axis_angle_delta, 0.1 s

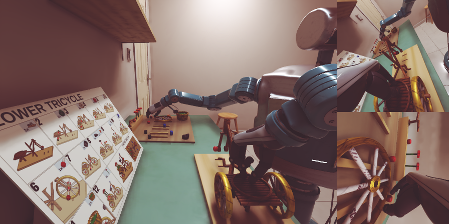R 262 -790 823, -24 -66 -71, 94 -34 0, 19, tips 15 23 125, 16 70 126, 6 44 74. L 579 -76 891, 0 -1 -100, 29 96 -1, 0, tips 15 -37 124, 16 -56 125, 6 -44 74. Base. Camera 923 10 1121, -69 -67 -25, -69 72 -1

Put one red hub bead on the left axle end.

right position: 0.1 0.0 0.0; rotation: 0.79 0.57 0.21 0.2; gripper: 1.2; thumb: 0.0 0.6 0.0; index: 0.0 -0.5 0.0; middle: 0.0 0.0 0.0
left position: 0.1 0.1 -1.6; rotation: 0.91 0.42 0.03 0.6; thumb: 0.0 0.1 0.1; index: -0.1 -0.2 0.1; middle: 0.0 0.0 -0.1
base: 0.0 0.0 0.0
